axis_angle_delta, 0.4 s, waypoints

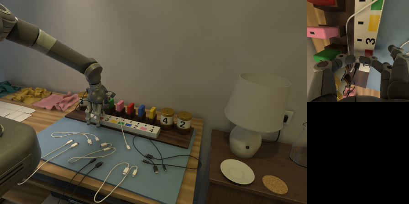R 713 162 83, 23 2 -97, -97 -1 -23, 9, tips 0 -19 159, 30 95 176, 0 13 159, -30 95 176. Base. Camera -70 -423 627, 84 30 -45, 35 -93 4

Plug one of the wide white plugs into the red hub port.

position: 0.1 -0.4 -1.4; rotation: -0.05 1.00 0.08 0.7; gripper: 0.0; thumb: 0.0 2.5 -1.7; index: 0.0 0.0 0.0; middle: 0.0 -3.5 -2.6; ring: 0.0 0.0 0.0
base: 0.0 0.0 0.1
